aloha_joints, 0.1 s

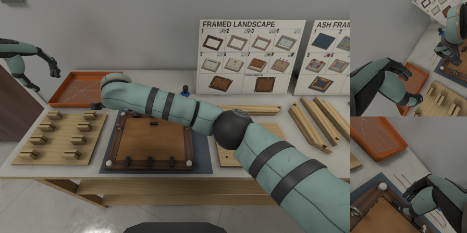R joints 84 0 -57 68 64 -111 110, 535 154 907, 0 0 -100, 100 0 0, 16, tips 13 25 105, 17 54 105, 4 54 105. L joints 111 106 -84 121 118 -71 44, 461 320 1102, 1 0 -100, -95 30 -1, 44, tips 12 -11 104, 18 -68 105, 3 -68 105. Torso joints 213. Base. Head 0 41. Camera 161 2 1330, 63 0 -77, 0 -100 0
[1.942, 1.848, -1.474, 2.107, 2.063, -1.235, 0.764, 0.55, 0.012, -0.011, 0.104, 0.018, -0.068, 0.105, 0.003, -0.068, 0.105, 1.468, -0.001, -1.003, 1.186, 1.116, -1.931, 1.918, 0.20, 0.013, 0.025, 0.105, 0.017, 0.054, 0.105, 0.004, 0.054, 0.105, 0.213, 0.000, 0.000, 0.000, 0.001, 0.722]

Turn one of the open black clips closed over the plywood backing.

[1.941, 1.848, -1.475, 2.106, 2.063, -1.234, 0.764, 0.55, 0.012, -0.011, 0.104, 0.018, -0.067, 0.105, 0.003, -0.067, 0.105, 1.452, -0.003, -1.018, 1.182, 1.089, -1.905, 1.918, 0.25, 0.013, 0.023, 0.105, 0.017, 0.056, 0.105, 0.004, 0.056, 0.106, 0.213, 0.000, 0.000, 0.000, 0.001, 0.722]
